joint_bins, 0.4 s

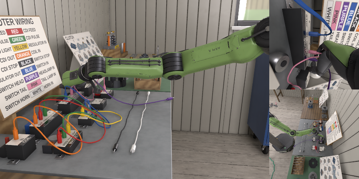R joints 23 65 53 -59 0, 365 -840 62, -51 -66 -55, 79 -62 1, 9, tips 18 30 106, 18 64 107, 6 43 75, -10 40 66. Torso joints 577. Base. Camera 920 82 358, -68 -68 -28, -71 71 0

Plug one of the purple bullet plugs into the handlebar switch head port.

136 133 145 106 121 25 128 128 128 128 128 128 128 128 129 128 128 128 128 128 128 128
